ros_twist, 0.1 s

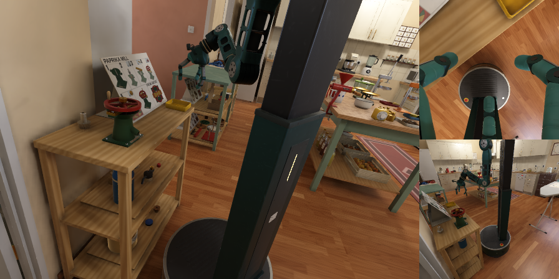R 422 -53 216, 26 -3 -96, -52 -85 -12, 85, tips 0 -56 153, 42 24 153, -42 24 153. Base. Camera -400 632 438, 62 -65 -43, -67 -73 15

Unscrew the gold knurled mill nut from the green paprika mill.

twist: {linear: {x: -0.018, y: 0.234, z: 0.029}, angular: {x: 0.12, y: -0.06, z: 0.14}}
gripper: {position: 0.066}
thumb: {thumb_x: 0.000, thumb_y: 0.026, thumb_z: 0.000}
index: {index_x: -0.035, index_y: -0.017, index_z: 0.000}
middle: {middle_x: 0.035, middle_y: -0.018, middle_z: 0.000}
cmd_vel: {linear: {x: 0.000, y: 0.000}, angular: {z: 0.00}}
